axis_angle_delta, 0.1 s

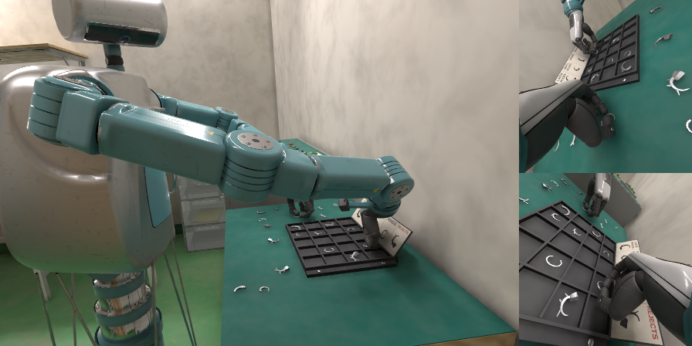R 637 -123 11, 0 0 -100, 26 96 0, 0, tips 18 38 107, 19 52 108, 7 44 64. L 526 132 -4, 0 0 -100, -62 78 0, 0, tips 17 -37 106, 18 -57 108, 6 -44 74. Base. Camera 338 -770 372, 7 97 -23, 99 -9 -8

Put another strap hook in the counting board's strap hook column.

right position: 0.1 0.0 -0.1; gripper: 0.3; thumb: 0.0 -0.7 0.0; index: -0.1 0.8 0.0; middle: 0.0 0.0 0.4
left position: -0.1 0.1 -0.2; rotation: 0.80 0.59 0.08 0.3; thumb: 0.0 -0.1 0.0; index: 0.0 0.5 0.0; middle: 0.0 0.0 0.0
base: 0.0 0.0 0.0
